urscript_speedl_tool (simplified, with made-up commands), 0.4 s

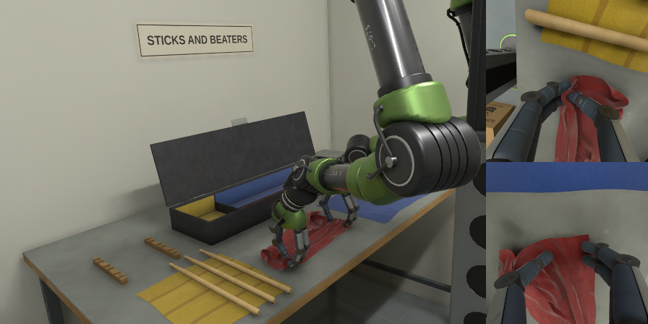R 260 478 1125, 0 100 0, 71 0 -70, 44, tips 0 -31 145, 12 30 146, -12 30 146. L 83 467 871, 0 100 0, -77 0 64, 0, tips 0 7 146, 12 -3 147, -12 -4 147. Base. Camera 1295, -2 24 97, 100 8 0

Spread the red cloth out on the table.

right: speedl(in_tool([0.000, 0.000, 0.000, 0.00, 0.00, 0.00]), a=5)
right: rq_move(196)
right: set_thumb([0.000, 0.015, 0.000])
right: set_index([0.000, -0.011, 0.000])
right: set_middle([0.000, -0.012, 0.000])
left: speedl(in_tool([0.000, 0.000, 0.000, 0.00, 0.00, 0.00]), a=5)
left: rq_move(255)
left: set_thumb([0.000, 0.000, 0.000])
left: set_index([0.000, 0.000, 0.000])
left: set_middle([0.000, 0.000, 0.000])
set_base([0.000, 0.000, 0.000])
